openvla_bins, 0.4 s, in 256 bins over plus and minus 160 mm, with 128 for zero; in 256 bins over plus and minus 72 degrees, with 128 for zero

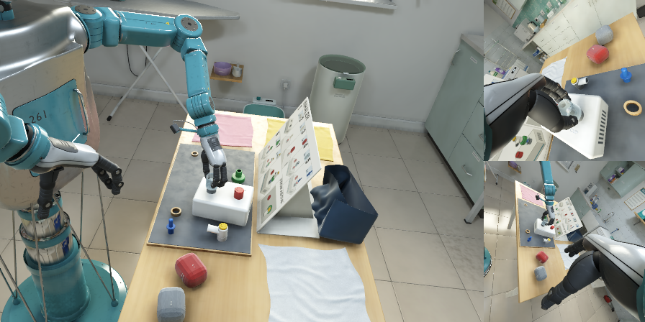R -273 62 657, -10 80 59, 74 -34 58, 96, tips 15 -12 123, 21 106 124, 4 106 125. L -88 58 1170, -10 81 58, -59 -52 62, 29, tips 16 -22 124, 24 -65 125, 7 -66 124. Camera 871, 10 -80 -59

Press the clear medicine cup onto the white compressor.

128 128 128 128 128 128 255 128 128 128 128 128 128 128 128 128 129 119 121 128 128 128 38 127 128 128 128 128 128 128 129 128
